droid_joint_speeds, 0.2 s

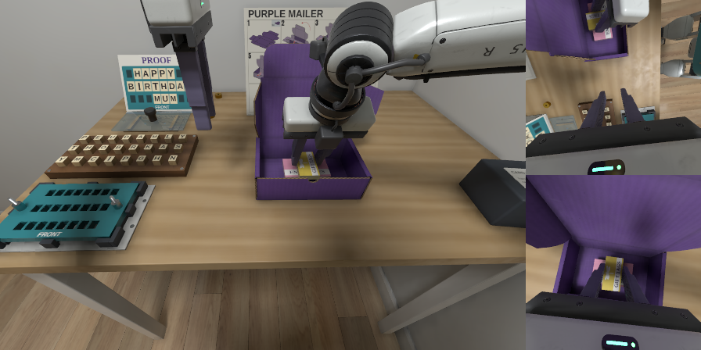R joints 121 24 -110 105 -88 70 -106, 513 -65 49, 41 4 -91, 9 -100 0, 41. L joints 131 23 -111 78 -53 95 -35, 480 127 163, 0 0 -100, -100 -10 0, 36. Torso joints 211. Base. Head 4 44. Camera 152 6 344, 72 5 -70, 7 -100 0

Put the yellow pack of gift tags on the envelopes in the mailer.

[-0.01, -0.01, 0.00, -0.01, 0.00, 0.00, 0.00, 0.56, 0.00, 0.00, 0.00, 0.00, 0.00, 0.00, 0.00, 0.72, 0.000, 0.000, 0.000, 0.00, 0.00, 0.00]
